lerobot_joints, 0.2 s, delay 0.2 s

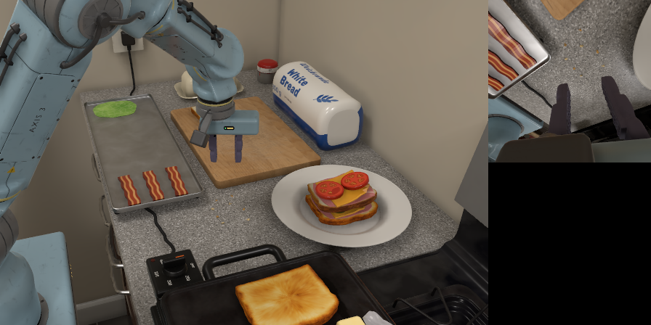R joints 24 27 53 113 -44 62 -41, 481 124 114, 1 1 -100, 93 -38 1, 34. Torso joints 525. Base. Camera 226 -695 626, 30 80 -52, 94 -35 1
{"j1.pos": 24.0, "j2.pos": 27.4, "j3.pos": 53.4, "j4.pos": 112.6, "j5.pos": -44.3, "j6.pos": 61.7, "j7.pos": -41.1, "grip.pos": 47, "t1.pos": 524.7, "forward.pos": 0.0, "left.pos": 0.0, "turn_left.pos": 0.0}

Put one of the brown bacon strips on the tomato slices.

{"j1.pos": 23.4, "j2.pos": 21.6, "j3.pos": 60.3, "j4.pos": 126.0, "j5.pos": -40.3, "j6.pos": 52.8, "j7.pos": -41.5, "grip.pos": 47, "t1.pos": 524.7, "forward.pos": 0.0, "left.pos": -0.2, "turn_left.pos": 0.0}
